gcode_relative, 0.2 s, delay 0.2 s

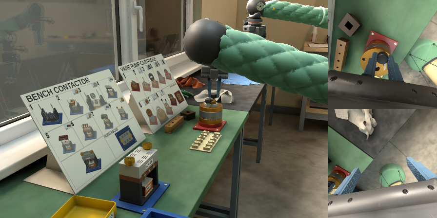R 756 -248 280, 0 1 -100, -32 -95 0, 110. L 748 105 131, 0 1 -100, -88 -47 0, 24. Camera 51 1209 474, 63 -71 -30, -75 -66 -1

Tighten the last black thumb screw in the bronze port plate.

T1 G91 G1 X0.0 Y0.1 Z0.0
T2 G91 G1 X0.4 Y0.0 Z-0.2 A-0.2 B0.4 C-23.9 S0.4
